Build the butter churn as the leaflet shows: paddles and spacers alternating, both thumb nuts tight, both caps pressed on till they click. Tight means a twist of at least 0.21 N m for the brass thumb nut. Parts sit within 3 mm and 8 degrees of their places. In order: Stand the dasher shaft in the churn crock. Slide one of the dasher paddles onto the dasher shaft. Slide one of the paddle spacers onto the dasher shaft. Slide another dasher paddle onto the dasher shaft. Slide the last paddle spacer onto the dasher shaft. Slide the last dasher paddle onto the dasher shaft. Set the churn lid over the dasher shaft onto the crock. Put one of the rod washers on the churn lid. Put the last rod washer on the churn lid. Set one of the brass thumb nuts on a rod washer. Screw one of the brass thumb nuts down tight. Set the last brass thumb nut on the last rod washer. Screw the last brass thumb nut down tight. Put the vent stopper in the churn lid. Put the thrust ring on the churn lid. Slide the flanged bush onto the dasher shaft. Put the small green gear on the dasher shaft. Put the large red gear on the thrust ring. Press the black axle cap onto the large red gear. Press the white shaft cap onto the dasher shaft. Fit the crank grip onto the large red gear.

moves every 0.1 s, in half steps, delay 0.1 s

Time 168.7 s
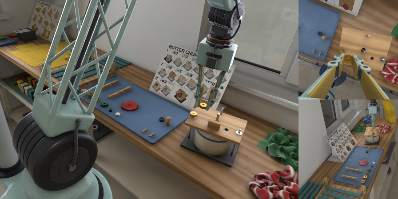C532 R567622447498600501592502462027e510449395

R590484457498464496500
R592486456500466496500
R590488457500468496500
R579498462498478496500
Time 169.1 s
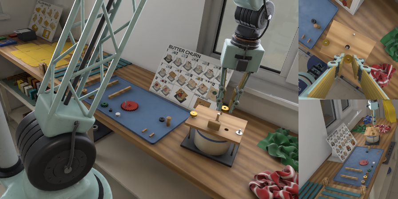C532 R586618438498600501599502488027e519451390

R561512472498488496500
R539520484498494496500
R517522492
R506514497
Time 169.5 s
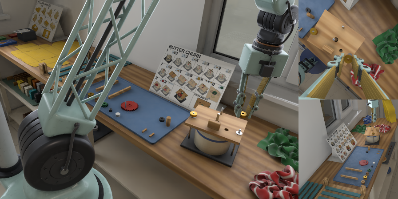C532 R597621433498600500600502496027e525454389

R502506500
hold
hold
hold
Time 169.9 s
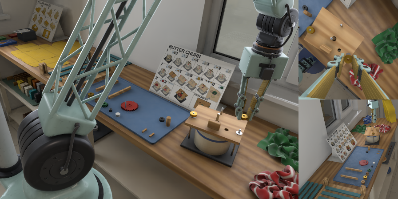C532 R598622432500600500600500496027e525455390

R499518494
R501534490
R501542492
R500538496
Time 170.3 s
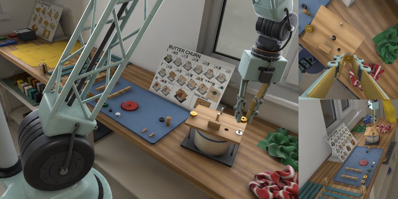C532 R598627431499600500600501496027e529457391

R500530500
R500522500
R500514500
R500514500
